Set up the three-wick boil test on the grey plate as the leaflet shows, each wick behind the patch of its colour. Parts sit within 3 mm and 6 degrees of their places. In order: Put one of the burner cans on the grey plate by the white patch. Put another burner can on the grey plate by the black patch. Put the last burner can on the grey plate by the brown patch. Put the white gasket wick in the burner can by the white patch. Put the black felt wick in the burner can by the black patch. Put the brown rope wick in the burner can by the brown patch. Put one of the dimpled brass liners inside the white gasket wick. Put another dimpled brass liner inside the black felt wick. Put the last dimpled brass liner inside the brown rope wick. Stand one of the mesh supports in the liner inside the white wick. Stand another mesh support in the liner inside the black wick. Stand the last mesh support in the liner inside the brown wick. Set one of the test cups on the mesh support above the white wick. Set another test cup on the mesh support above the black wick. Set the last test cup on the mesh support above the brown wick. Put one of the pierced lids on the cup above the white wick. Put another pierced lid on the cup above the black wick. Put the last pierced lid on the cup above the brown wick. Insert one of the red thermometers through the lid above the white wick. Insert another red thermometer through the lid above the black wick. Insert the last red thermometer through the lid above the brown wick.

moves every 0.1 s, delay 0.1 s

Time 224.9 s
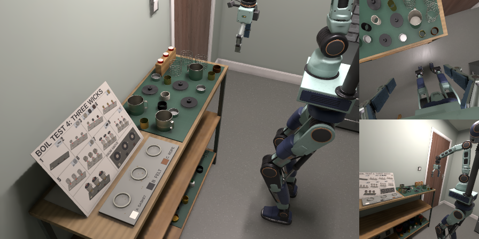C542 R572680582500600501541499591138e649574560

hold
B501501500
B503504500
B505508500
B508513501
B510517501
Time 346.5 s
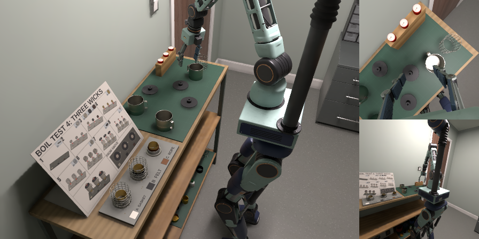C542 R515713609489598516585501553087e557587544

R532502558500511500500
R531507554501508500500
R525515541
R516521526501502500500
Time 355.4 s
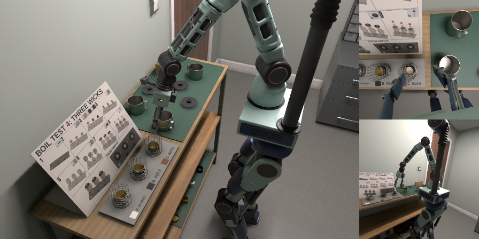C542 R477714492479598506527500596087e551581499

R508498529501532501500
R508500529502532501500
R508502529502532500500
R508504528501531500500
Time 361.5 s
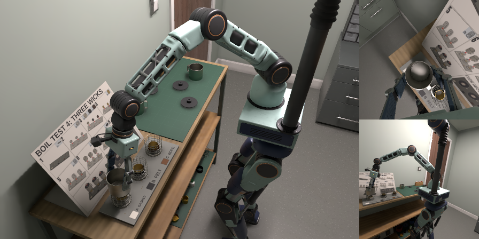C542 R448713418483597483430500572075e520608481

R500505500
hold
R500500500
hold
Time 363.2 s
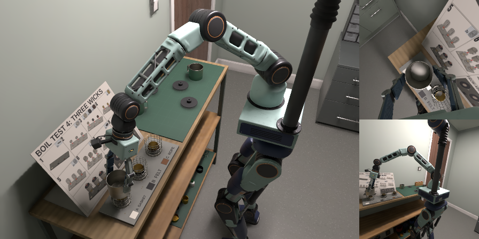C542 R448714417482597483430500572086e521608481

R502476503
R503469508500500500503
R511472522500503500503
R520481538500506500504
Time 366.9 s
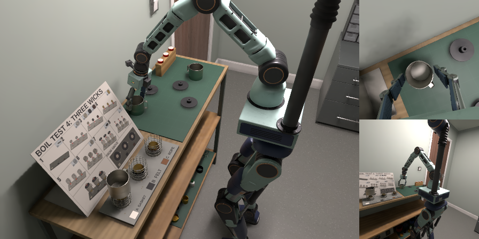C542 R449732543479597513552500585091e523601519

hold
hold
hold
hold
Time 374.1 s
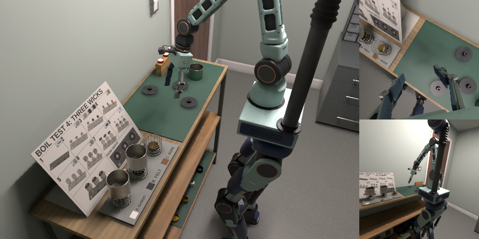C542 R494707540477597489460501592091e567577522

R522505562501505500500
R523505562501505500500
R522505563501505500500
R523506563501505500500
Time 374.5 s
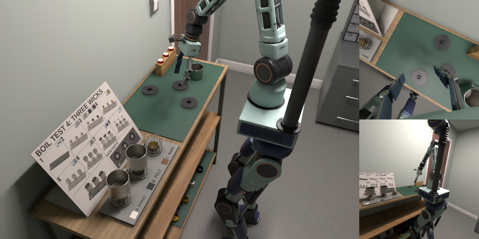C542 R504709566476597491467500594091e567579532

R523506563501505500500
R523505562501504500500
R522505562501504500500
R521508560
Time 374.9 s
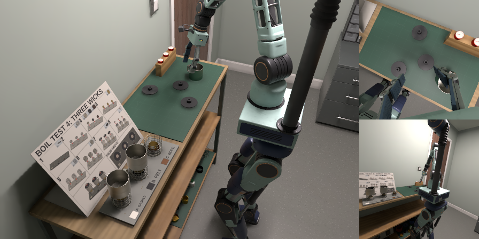C542 R515711597476597493473500596091e568584545

R521512558501502499500
R517519546501502500500
R512524531
R506522516501501500500
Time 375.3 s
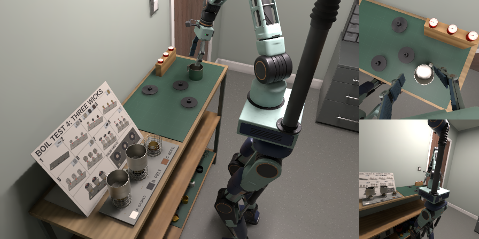C542 R522720614476597493475501597091e567593560

R501516505
R500509500
R500503499
hold
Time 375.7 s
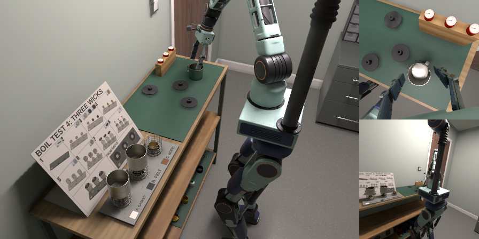C542 R522723615476597494475500597091e567595562

hold
R502504499
R504509498
R504516498
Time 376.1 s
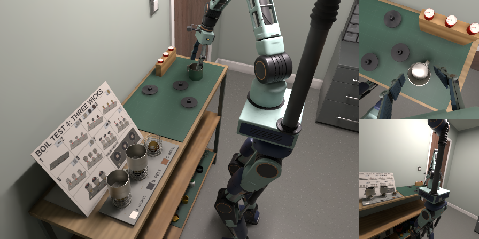C542 R523725614476597494475500597091e567595563

R502520499
R500517501
R500511500
R500505500
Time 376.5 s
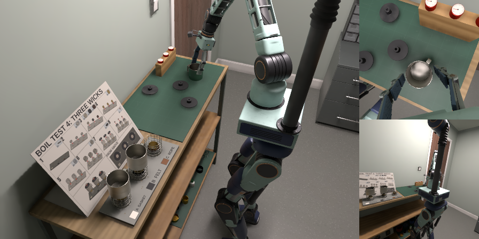C542 R524732614476597494475500597091e567599566

R500502500500500500476
R499501500
hold
hold
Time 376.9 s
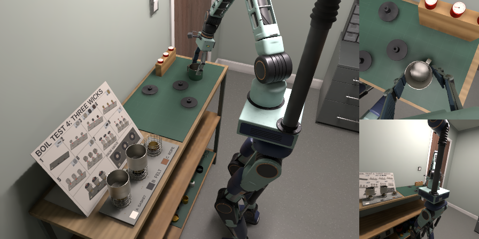C542 R523732614476597494475500597075e566599567

hold
hold
R500499500
R500491500500500500490
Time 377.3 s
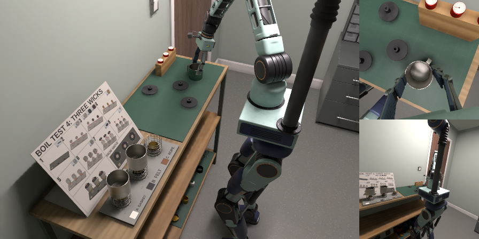C542 R523732614476597494475500597075e566599567

R498483497
R490476485500502500500
R481473471500504500500
R472477457500507499500
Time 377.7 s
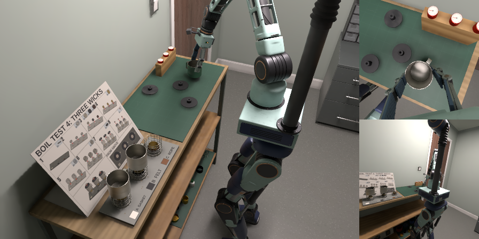C542 R519723608476597495478499598075e566592558

R466483447499511500500
R465488443499516500500
R468490442499518500500
R469490440499519499500
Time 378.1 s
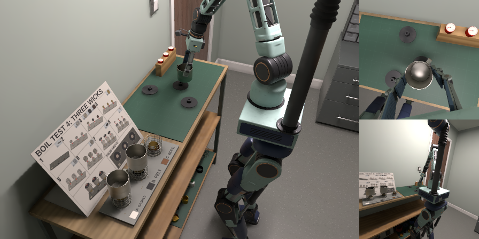C542 R505717584475597501500499600075e561584541

R470490439499520499500
R472491439499520500500
R475491440499520500500
R477491441499519500500
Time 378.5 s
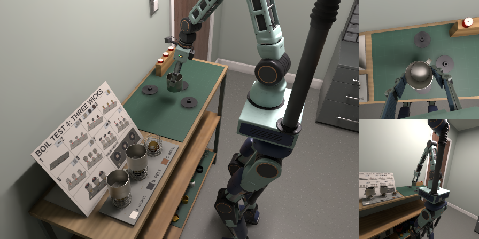C542 R492713558476597507530500595075e558579522

R478491441500519499500
R480491441500519499500
R480491439500519500500
R482491436500520500500e497502464
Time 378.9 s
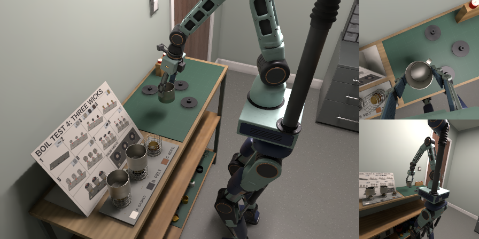C542 R483709533480597514555500583075e557578507

R483491434499521500500
R485491433499520500500
R488491433500519500500
R490493434500517500500
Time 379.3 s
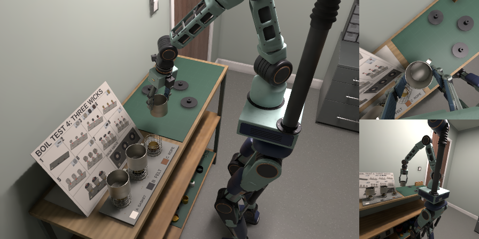C542 R477705504485597519578499563075e554581492

R491495434499514501500
R493503443499509500500
R495512457499505500500
R497518474
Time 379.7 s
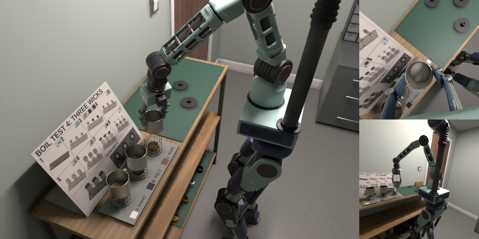C542 R473706480488597522586500550075e550586480

R499517489
R500511498
R500505501
R500501501500500500500
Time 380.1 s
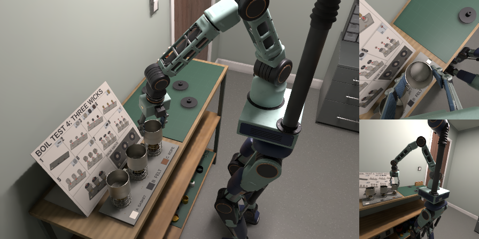C542 R473711477487597521586500550075e548588478

hold
hold
R500501500
R499503500
R499505500
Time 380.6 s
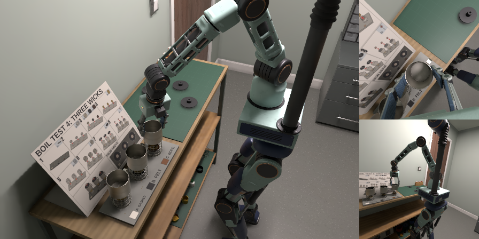C542 R473712477488597521586500550075e547588477

R498505500501501500500
R499505500
R500505500500500500500
R500503500
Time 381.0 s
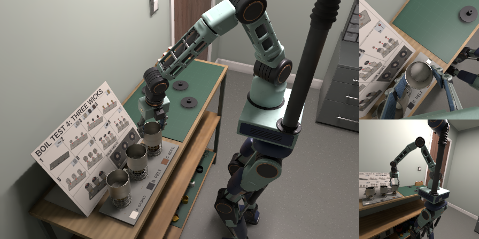C542 R472714477487597522587500550075e546589476

R500500500
hold
hold
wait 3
R500500500500500500511
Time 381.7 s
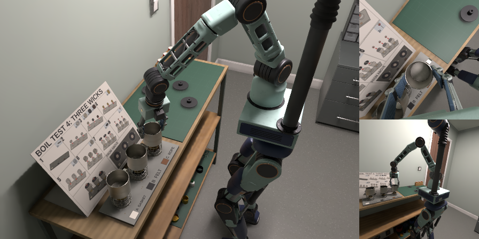C542 R472714477488597522587500550075e546589476

hold
hold
hold
R500499500
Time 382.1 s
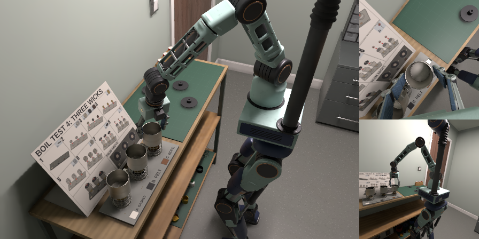C542 R472714477488597522587500550086e546589476

R500493500
R500485500
R501476504
R503471509500500500490
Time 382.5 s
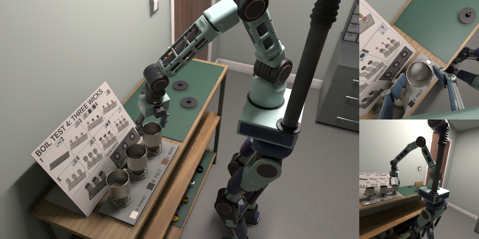C542 R473706478487597521587500550086e549587478

R507477524500499500500
R511488542500499500465
R514499555501498500500
R516506561501496500475
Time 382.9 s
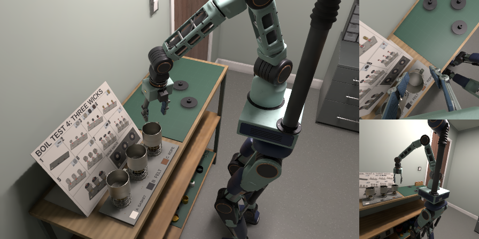C542 R477702494487597521586500551052e555581488

R517510564501495500500
R517511563502496501500
R516511563502496501500
R517511563502495501500
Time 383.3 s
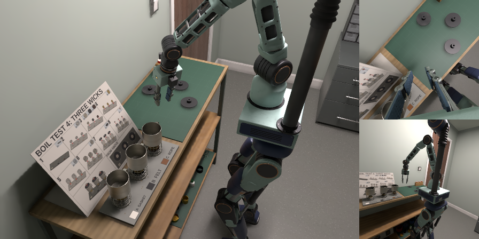C542 R484707521484596522582500558041e558579498

R517511564501495501500
R516511563501495501500
R517511564502495501500
R517512564502495501500
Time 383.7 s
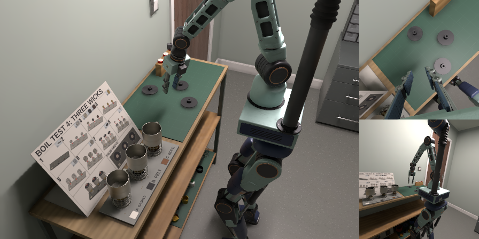C542 R493712552481596522576501565041e557579508

R517512562502496501500
R516512562502496500500
R516513561501496500500
R516516559501496501500
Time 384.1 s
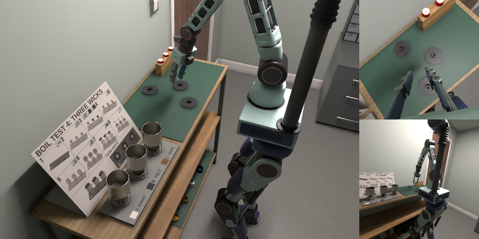C542 R499717575479595522573500569041e553581524

R514521550
R510526536501499501500
R505524519
R502519507
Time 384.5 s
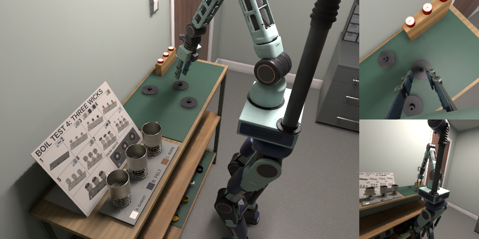C542 R503727592478595522571500570041e551588540

R500510500
R500504499
hold
hold
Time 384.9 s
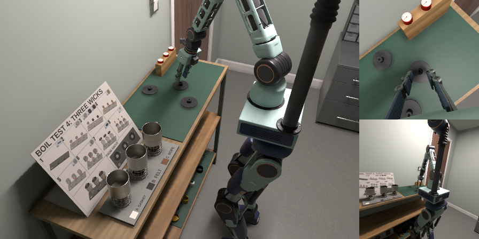C542 R503730592478595522571500570041e550589542

R499509500
R499517500
R499520501
R500516500
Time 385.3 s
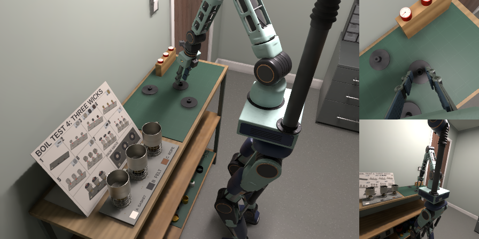C542 R503737592478595522571500570041e547592546

R500510499
R500504500500500500474
hold
R500500500
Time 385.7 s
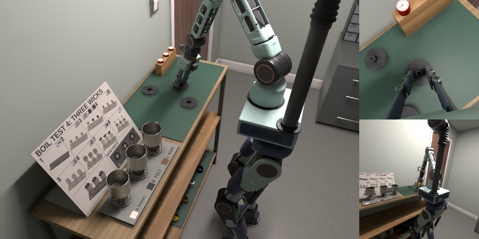C542 R503738592478595523571500570030e546594547

hold
hold
hold
R500499500500500500493
R500491500500500500504
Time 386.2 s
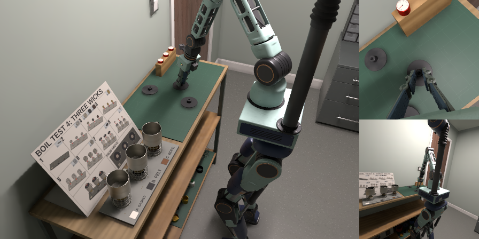C542 R503738592478595522571500570021e546594547

R500481500
R500466499
R499454499
R498452496
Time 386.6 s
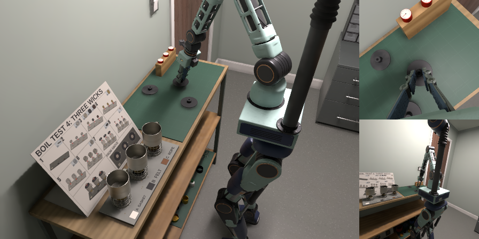C542 R503727592478595523571500570021e552586539

R494458489500499500500
R485467473500497500500
R477477456500495499500
R471485446500492499500
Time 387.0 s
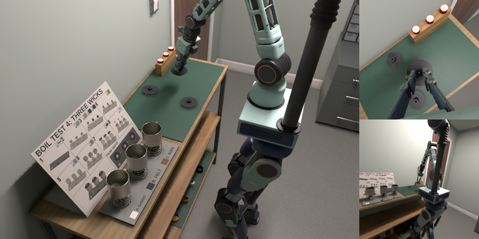C542 R498711583477595522569500572021e558580525

R469490442500489500500
R470492440499486500500
R471493438499484500500
R472493438499483500500
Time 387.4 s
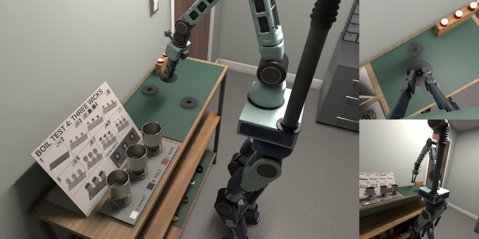C542 R485706558474595518555499583021e559578516

R473493437499482500500
R475493438499482500500
R475492437500482501500
R477493436500482501500
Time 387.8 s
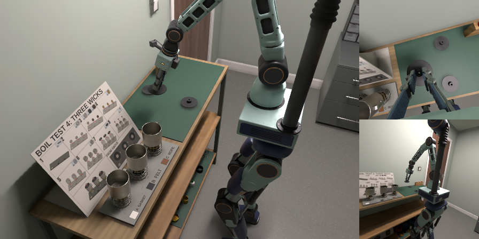C542 R474703531470595510531499595021e558578511

R479493436499483500500
R479493436499483500500
R480493436499482500500
R482492434499482500500
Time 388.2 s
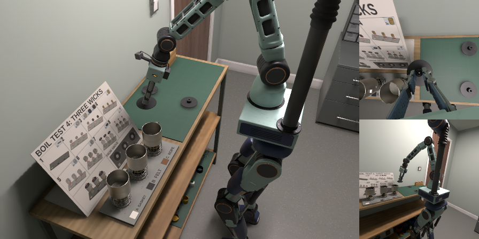C542 R463700499469595502503499600021e554580506

R483492434499482500500
R484493435499482501500
R485493435499482501500
R486493435499483500500
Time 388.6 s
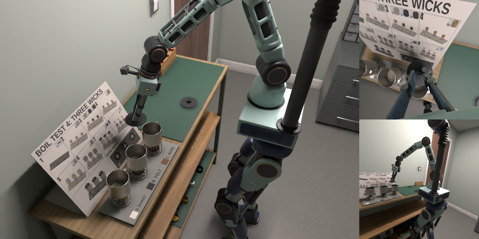C542 R457697474469595494479499598021e547583500

R488493434499483500500
R489493433499484501500
R490493433499485501500
R491496435500489500500
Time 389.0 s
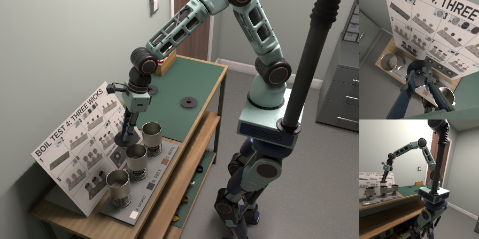C542 R452694445472595486456500590021e538589493

R493500438499492500500
R495509450499495501500
R496516465
R497518482499499501500
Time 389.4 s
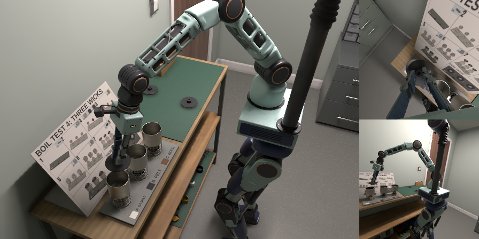C542 R449696421474595484446500584021e531598482

R499515495
R500508501
hold
hold
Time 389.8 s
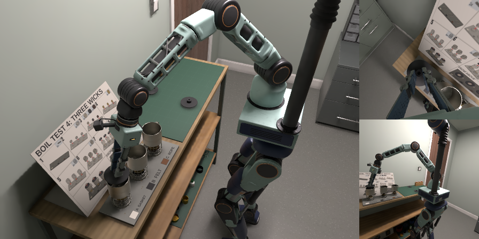C542 R448701418473595483446500584021e530599481

hold
R500501500
R500504500
R500505500
R501505500
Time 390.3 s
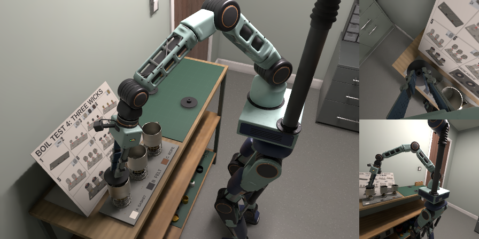C542 R448702418474595483446500584021e529600480

R500505500
R500505500
R500505500
R500505500
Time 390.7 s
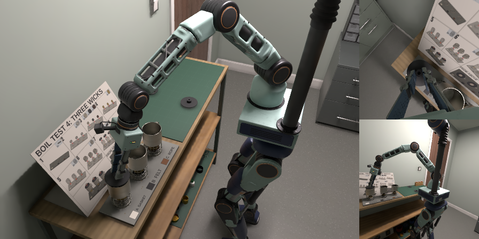C542 R449704418473595483446500584021e529600480

R500505500
R500505500
R500504500
hold
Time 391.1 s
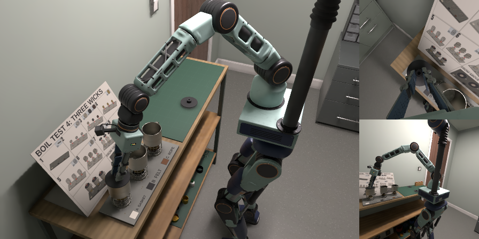C542 R449706418473595483446500584021e528601480

hold
R500500500
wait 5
R500500500500500500513
hold
hold
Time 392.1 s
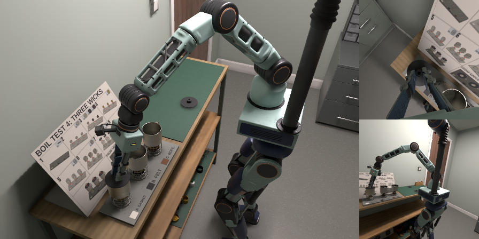C542 R449706418473595483446500584027e528601480

hold
hold
hold
R500496500
R500487500
